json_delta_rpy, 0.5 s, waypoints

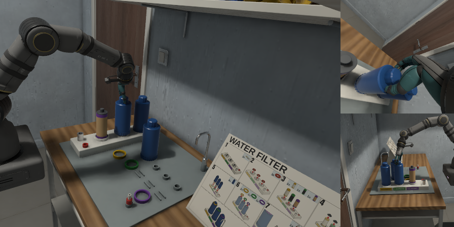R 557 92 230, 15 -5 -99, 34 94 0, 52, tips 12 7 104, 20 72 105, 5 72 105. Base. Camera 66 -805 608, 61 69 -39, 78 -62 12

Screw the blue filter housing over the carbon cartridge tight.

{"arm": {"position": {"x": 0.8, "y": -1.0, "z": -0.8}, "rotation": {"roll": 2.8, "pitch": 8.4, "yaw": 0.2}, "grip": 0.66, "thumb": {"thumb_x": 0.1, "thumb_y": -0.2, "thumb_z": 0.0}, "index": {"index_x": 0.0, "index_y": 0.2, "index_z": 0.0}, "middle": {"middle_x": -0.1, "middle_y": 1.0, "middle_z": 0.0}}, "base": {"forward": 0.0, "left": -0.1, "turn_left": 0.0}}
